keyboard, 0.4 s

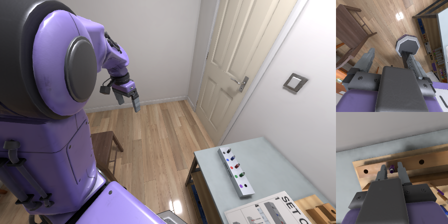R 804 677 -20, 34 94 7, 21 0 -98, 32. L -184 336 412, 0 100 0, 86 0 -51, 94. Base. Camera 758, 0 68 73, 100 0 0

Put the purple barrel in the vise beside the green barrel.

R> x32
